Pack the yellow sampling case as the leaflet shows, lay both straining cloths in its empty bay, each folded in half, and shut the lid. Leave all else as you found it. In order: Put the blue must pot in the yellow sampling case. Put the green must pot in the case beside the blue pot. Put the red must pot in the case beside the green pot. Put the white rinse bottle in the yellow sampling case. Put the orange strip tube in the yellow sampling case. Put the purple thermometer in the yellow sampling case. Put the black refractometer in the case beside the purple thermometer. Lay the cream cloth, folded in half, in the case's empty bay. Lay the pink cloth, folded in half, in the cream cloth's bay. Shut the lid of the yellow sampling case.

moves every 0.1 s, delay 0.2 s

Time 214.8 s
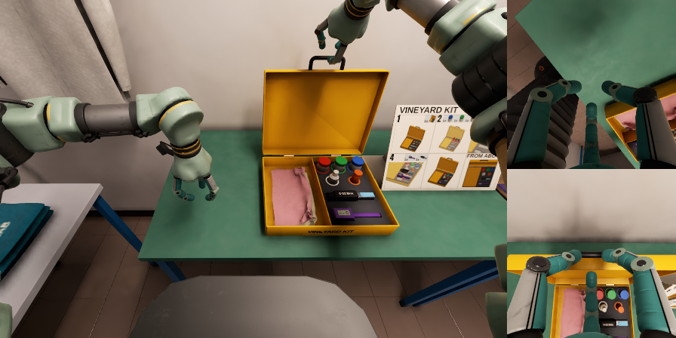C546 R556553417499574567587533464034t500475646i522513646m478512647e584532316 L465615335500600500498500600035t500526646i522487647m478487647e399551310 E500546

R500503502
R500508507
R500513512
R500516515
R501516515
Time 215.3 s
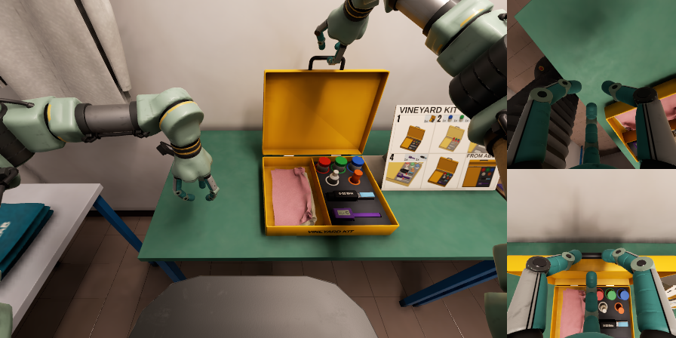C546 R556554418499574567587533464034t500475646i522513646m478512647e583533317 L465615335500600500498500600035t500526646i522487647m478487647e399551310 E500546

R500514512
R501509507
R500504502
hold
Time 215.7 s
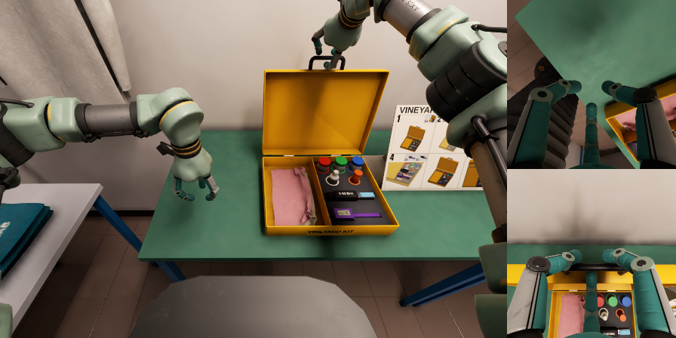C546 R556560423499574567587533464034t500475646i522513646m478512647e578535319 L465616335500600500498500600035t500526646i522487647m478487647e399551310 E500546

hold
hold
hold
hold
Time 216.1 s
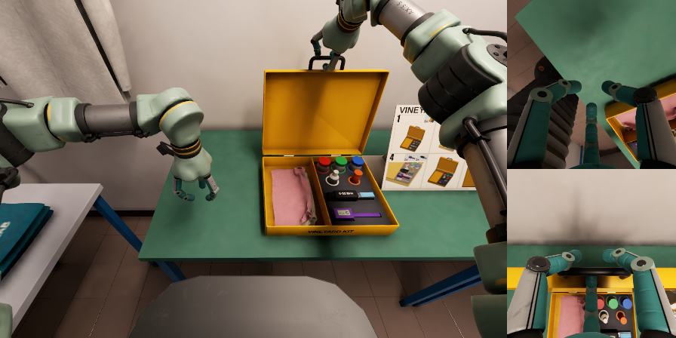C546 R556561425499574567587533464034t500475646i522513646m478512647e576536320 L465615335500600500498500600035t500526646i522487647m478487647e399551310 E500546

R501499497
R501499496
hold
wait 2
R500500498t500504500i497498500m504498500
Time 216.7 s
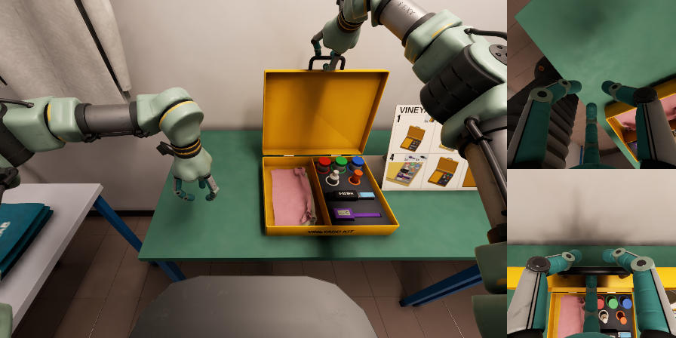C546 R556561424499574567587533464034t500475646i522513646m478512647e577536319 L465615335500600500498500600035t500526646i522487647m478487647e399551310 E500546

R500500499i496498500
R500501500t500505500i496498500m504498500
R500502500t500505500i496498500m504497500
R500502500t500504500i496498500m504497500
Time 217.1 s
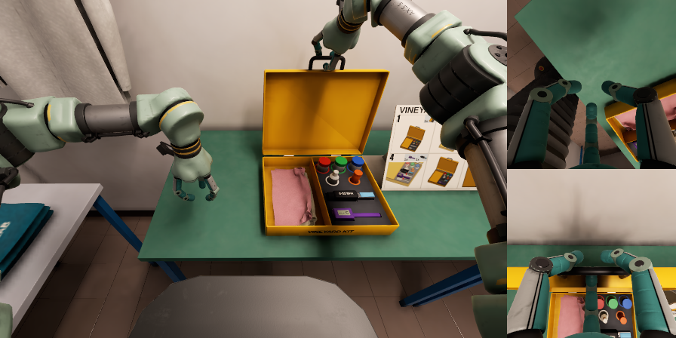C546 R556561425499574567587533464027t500479646i520511647m481511647e577536319 L465615335500600500498500600035t500526646i522487647m478487647e399551310 E500546

Rt500505500i496498500m504498500
R500499494t500505500i496497500m505498500
R500497488499500500500t500505500i496497500m505498500
Rt500505500i496497500m504497500
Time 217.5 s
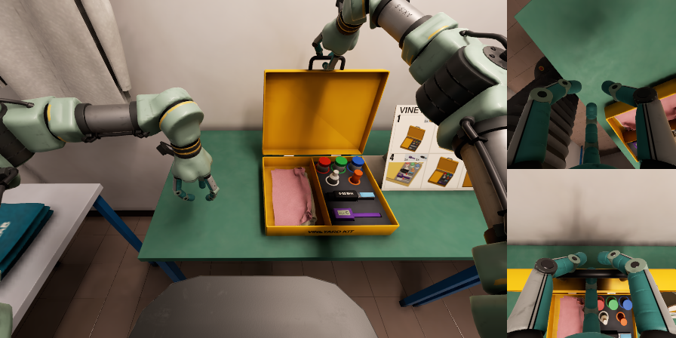C546 R556562425499574567587533464017t500484646i515509647m486508647e576537320 L465615335500600500498500600035t500526646i522487647m478487647e399551310 E500546

R501497491i495498500m503498500
Rt500503498i497498498m503498498
Rt500507497i493496496m508496496
Rt500507497i494496496m507496496
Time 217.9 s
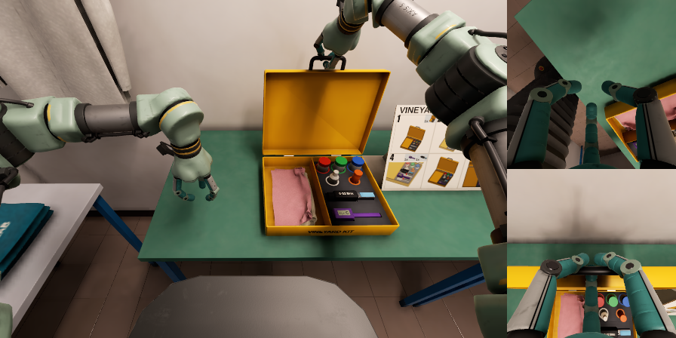C546 R556562423499575566587533464008t500487647i511506647m490505647e579536319 L465615335500600500498500600035t500526646i522487647m478487647e399551310 E500546

hold
R501497490499499500500t500503499i499500500m502499499
R501494476496499500500t500502499
R501492460494500500500i500501501m501500500e526498491
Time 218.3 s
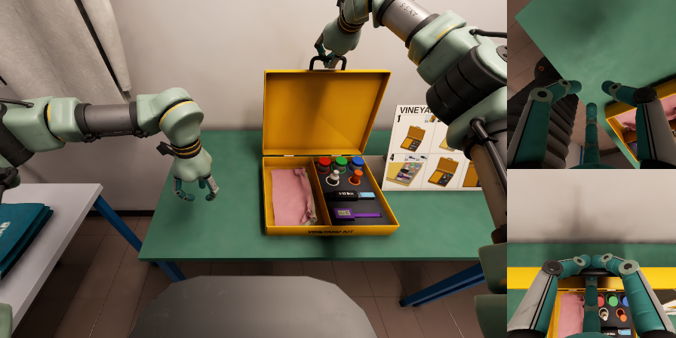C546 R556562423499575566587533464000t500491646i507503644m494503645e579536319 L465616335500600500498500600035t500526646i522487647m478487647e399551310 E500546

R501492447492500500500t500501500i500501501e534495486
R502495440491500500500i501501501m500500501
R502498435490500500500t500499500m498501500
R501502433490500500500m498501500
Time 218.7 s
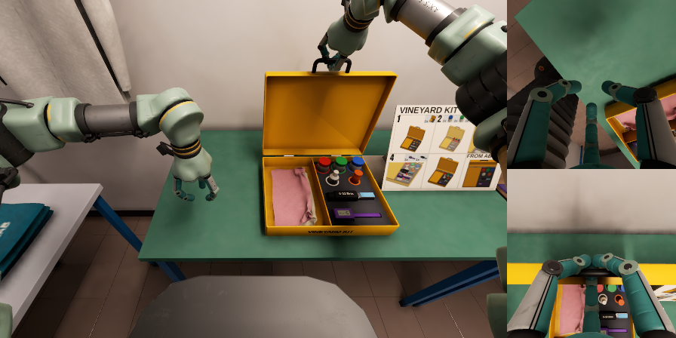C546 R556560410499579561587530462002t500490646i508505646m493504645e588535316 L465616335500600500498500600035t500526646i522487647m478487647e399552310 E500546

R501506433489500500500t500498500i501501501m497502501
R501510435489500500500
R501509453
R500505473
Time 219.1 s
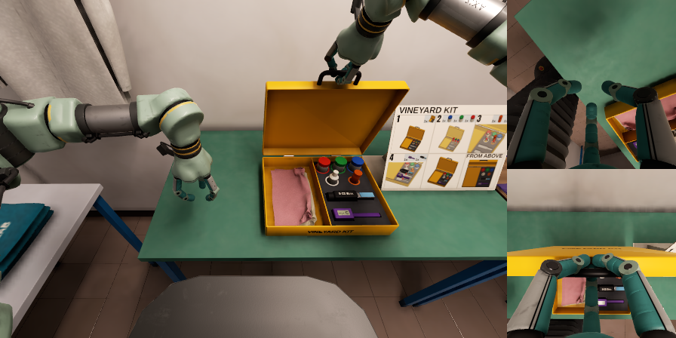C546 R557561389499585552587526459005t500489646i509505646m491505646e601533309 L465616335500600500498500600035t500526646i522487647m478487647e399552310 E500546

Ri501500500
hold
hold
R499503485497500500500
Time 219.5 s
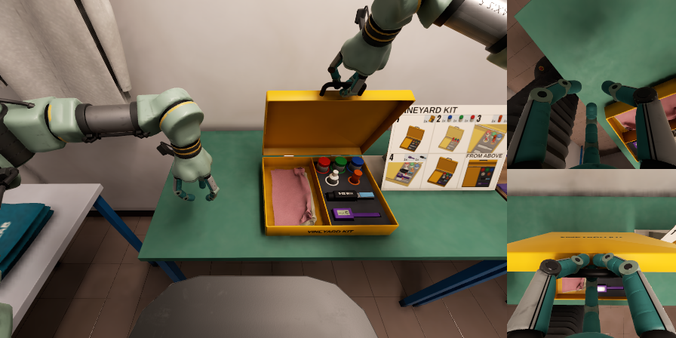C546 R557564380499588548587524458007t500488646i510506647m490506647e606532305 L465616335500600500498500600035t500526646i522487647m478487647e399552310 E500546

R499508470495500500500
R499515454492500500500t500501500
R500521445491500500500
R500527442490500500500
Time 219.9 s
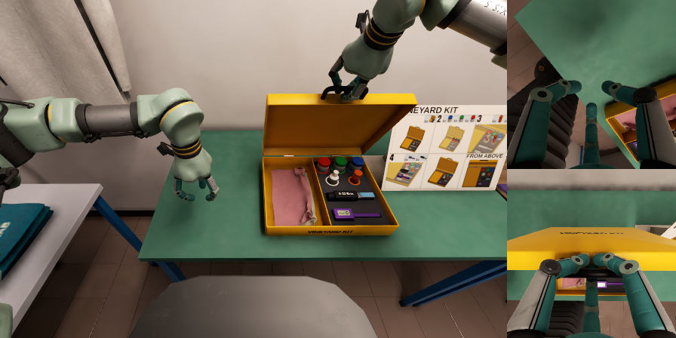C546 R557565374499590544587522457007t500488646i510505647m490506647e608532304 L465616335500600500498500600035t500526646i522487647m478487647e399552310 E500546

R501532442490500500500
R500537444489500500500
R500540447489500500500
R500543449489500500500
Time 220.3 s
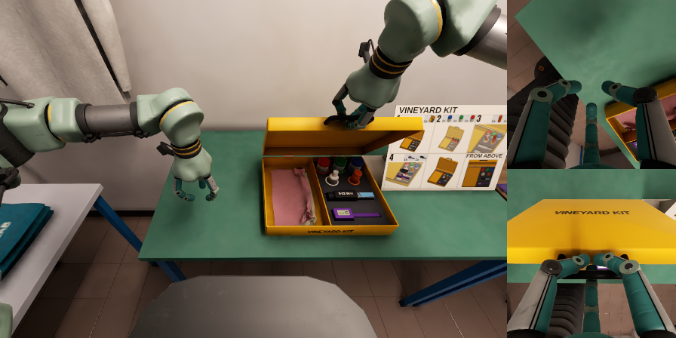C546 R557575356499594535587518455006t500489646i510505647m490506647e615535299 L465616335500600500498500600035t500526646i522487647m478487647e399552310 E500546

R500545452490500500500
R500548455
R500550458
R500552462500500500500m501499499
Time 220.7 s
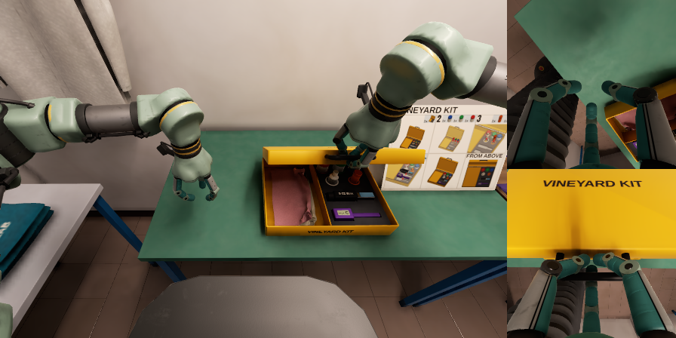C546 R557590339499597524587512453007t500489646i510505647m490506647e620542296 L465616335500600500498500600035t500526646i522487647m478487647e399552310 E500546

R500553466
R500553471502500500500
R500552475502500500500
R500549479502500500500
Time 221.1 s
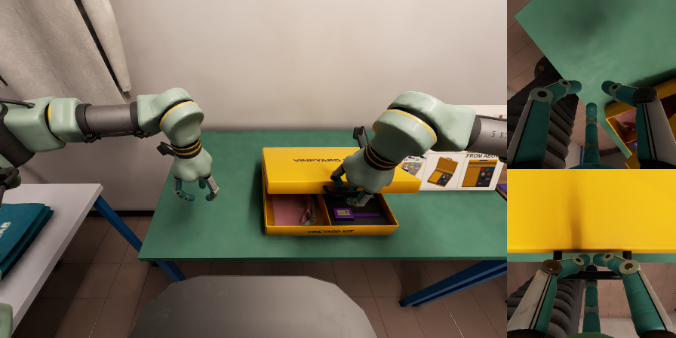C546 R558608327500597523587512453007t500489646i510505647m490506647e624552293 L465616335500600500498500600035t500526646i522487647m478487647e399552311 E500546

R499546483502500500500
R499542487502500500500
R499537490
R500531492501500500500m501499500
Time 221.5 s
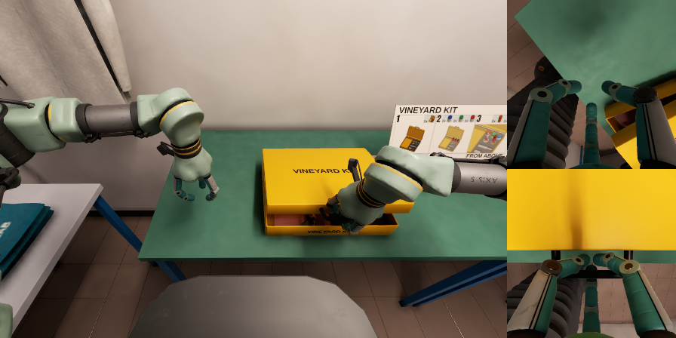C546 R558625321500597525587513453007t500489646i510505647m490506646e626562290 L465616335500600500498500600035t500526646i522487647m478487647e399552310 E500546

R500525495501500500500
R500519496501500500500
R499513497
R499508498
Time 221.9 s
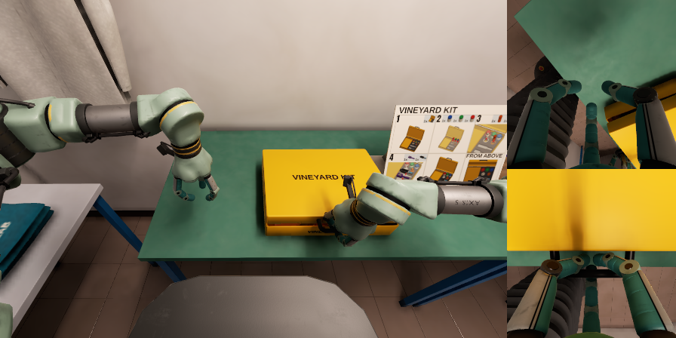C546 R558635319500596526587513453006t500489646i510505647m490505647e626570289 L465616335500600500498500600035t500526646i522487647m478487647e399552311 E500546

R499505498m499501500
hold
hold
hold
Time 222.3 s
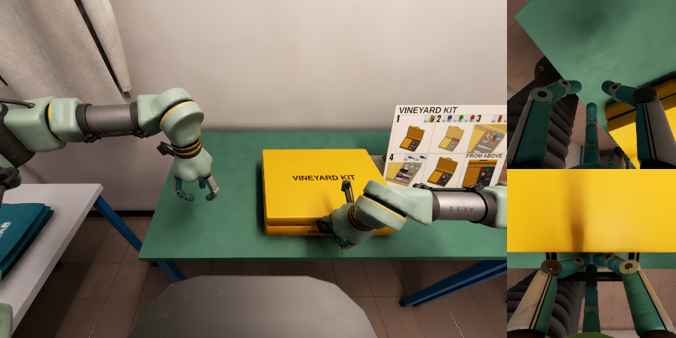C546 R558639319500596527587514453006t500489646i510505647m490505646e626572289 L465616335500600500498500600035t500526646i522487647m478487647e399552311 E500546

R500499499
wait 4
R499499500
hold
hold
hold
R499498499t500495500i504502500m497502500
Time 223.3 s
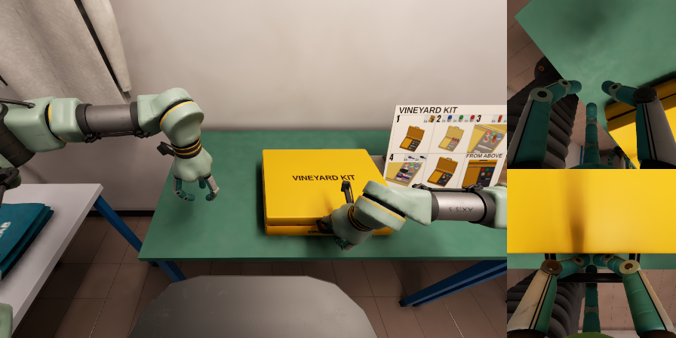C546 R558639319500596527587513453007t500489646i510505647m490506647e626572289 L465616335500600500498500600035t500526646i522487647m478487647e399552311 E500546

Rt500490500i508505500m492505500
hold
hold
hold
Rm499500500
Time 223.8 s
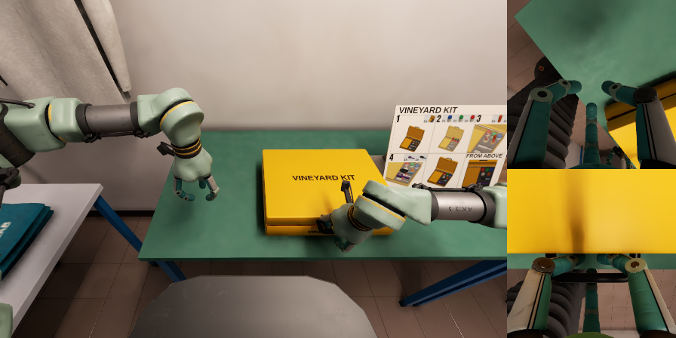C546 R558639319500596527587513453023t500480646i517509646m483510646e626572289 L465616335500600500498500600035t500526646i522487647m478487647e399552311 E500546

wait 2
R500497499
R500489499
R500479499
R499466500
R499459503498500500500
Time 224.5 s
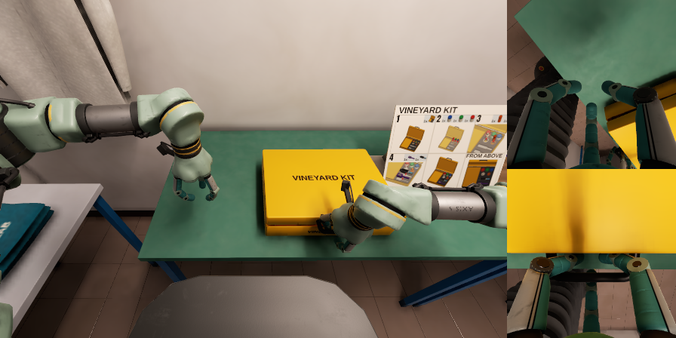C546 R558638319500596527587513453026t500479646i518510647m482510647e626572289 L465616335500600500498500600035t500526646i522487647m478487647e399552311 E500546

R499462513492500500500
R499471524485501500500
R499484532480501500500
R498493533479501500500
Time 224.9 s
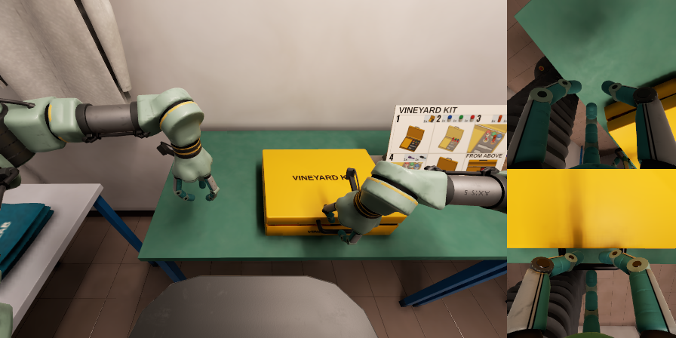C546 R558627320500597525587512453026t500479646i518510647m481511647e626565290 L465616335500600500498500600035t500526646i522487647m478487647e399552311 E500546

R498502524485501500500
R499507512
R500507503
R500504499
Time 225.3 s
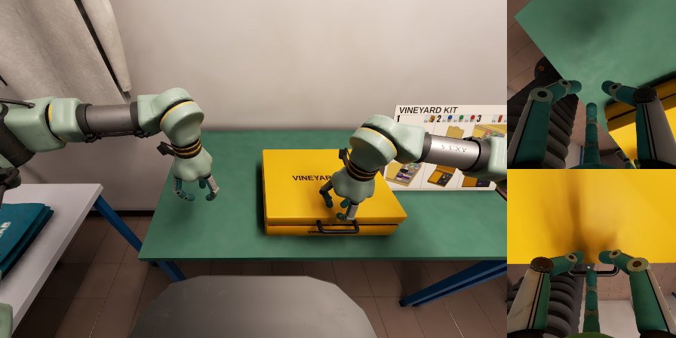C546 R557624330500600503587501450026t500479646i518510647m481511647e620561297 L465616335500600500498500600035t500526646i522487647m478487647e399552310 E500546

R500501498500500500500
hold
hold
hold
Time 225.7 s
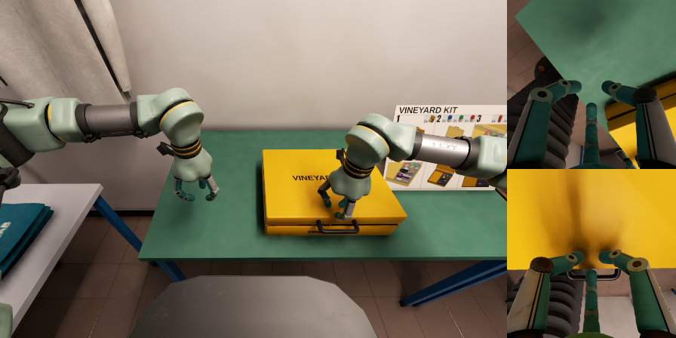C546 R557626331500600500587500450026t500479646i518510647m481511647e620562298 L465616335500600500498500600035t500526646i522487647m478487647e399552311 E500546

R499500499
R499502499
R500504499
R500506499
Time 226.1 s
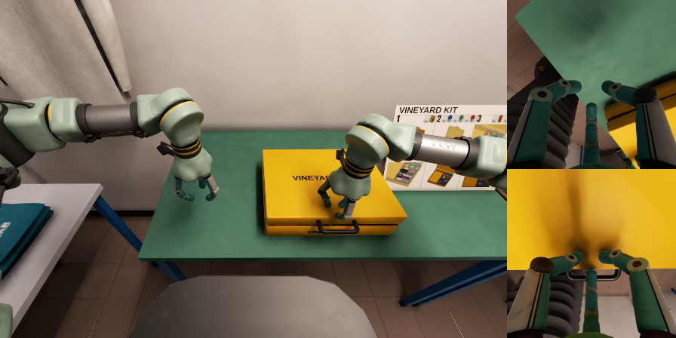C546 R558626331500600500587500450026t500479646i518510647m481511647e620562297 L465616335500600500498500600035t500526646i522487647m478487647e399552310 E500546

R500506499
R500507500
R500508500
R500508500
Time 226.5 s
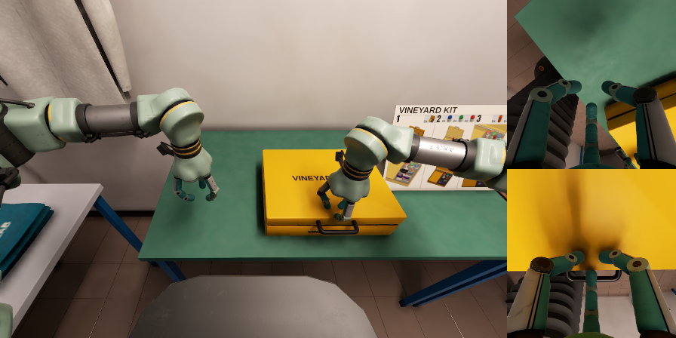C546 R558628331500600500587500450026t500479646i518510647m482510646e620563298 L465616335500600500498500600035t500526646i522487647m478487647e399552311 E500546

R500507500
hold
Ri502500501m500501501
hold
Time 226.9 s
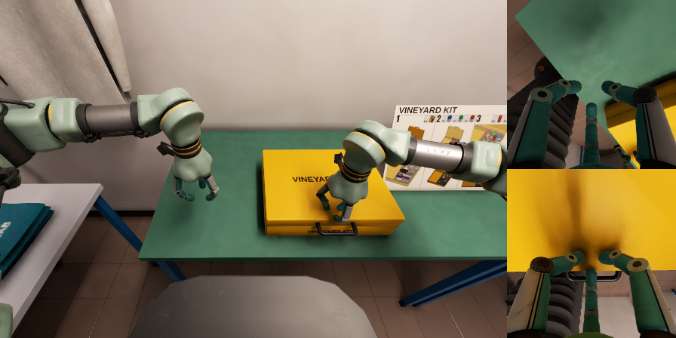C546 R558630331500600500587500450025t500479646i517511646m482510646e619565298 L465616335500600500498500600035t500526646i522487647m478487647e399552311 E500546

Rt500499501
hold
Ri503499501
R500496499t500489501i511504501m492505501
R500485499t500478500i521510500m482511501
R500468499t500477499i522511499m480512500
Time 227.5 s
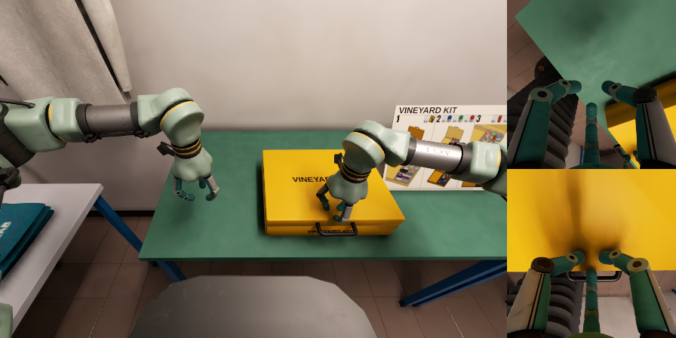C546 R557630331500600500587500450025t500480646i518511646m482511646e619565298 L465616335500600500498500600035t500526646i522487647m478487647e399552311 E500546

R500451499t500490499i509506499m490506499
R500441498t500501500i500501500m498500499
R500437498i496499500m502498499
R499441498m502498500
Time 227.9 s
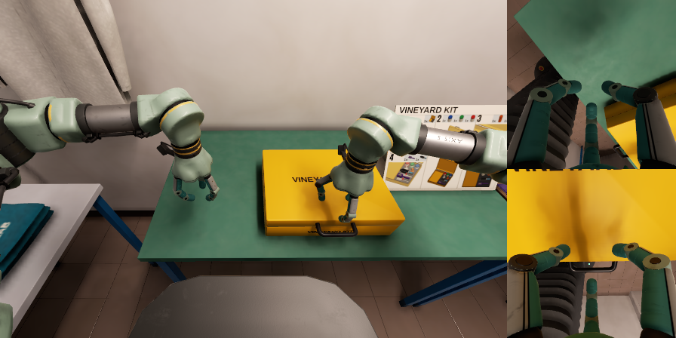C546 R558620331500600500587500450067t500458646i537520646m465521647e620560297 L465616335500600500498500600035t500526646i522487647m478487647e399552310 E500546

R499448499
R499462499
hold
R500490499
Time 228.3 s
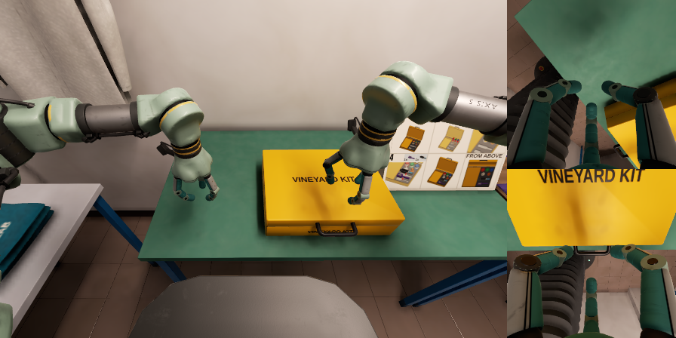C546 R558601331500600500587500450061t500462647i534519646m467519646e620549298 L465616335500600500498500600035t500526646i522487647m478487647e399552311 E500546

hold
hold
hold
hold
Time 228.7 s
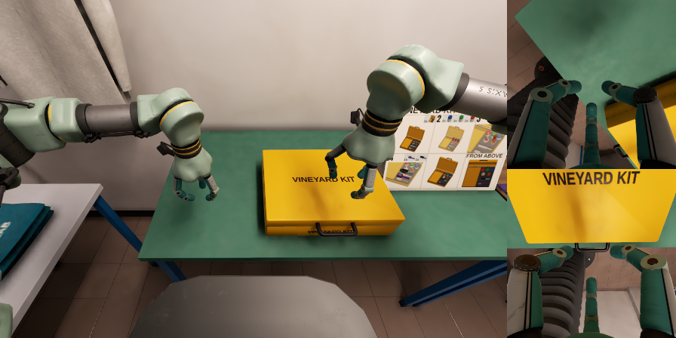C546 R558597331500600500587500450060t500462647i534519646m467519647e619546297 L465616335500600500498500600035t500526646i522487647m478487647e399552310 E500546

hold
hold
hold
hold
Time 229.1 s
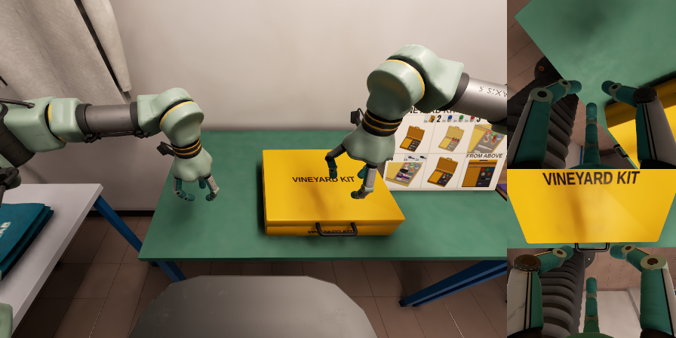C546 R558597331500600500587500450060t500462647i534519646m467519647e619546297 L465616335500600500498500600035t500526646i522487647m478487647e399552310 E500546

hold
hold
hold
hold
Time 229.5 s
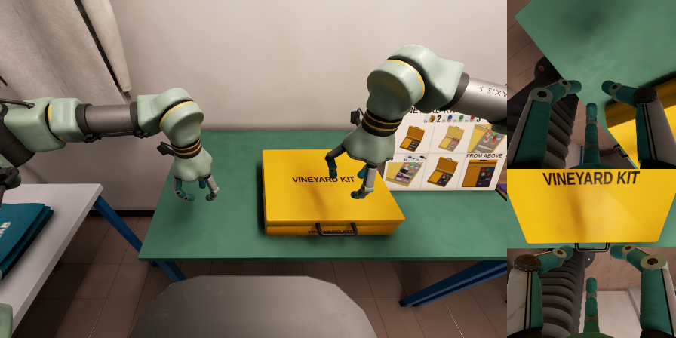C546 R558597331500600500587500450060t500462647i534519646m467519647e619546297 L465616335500600500498500600035t500526646i522487647m478487647e399552310 E500546

done
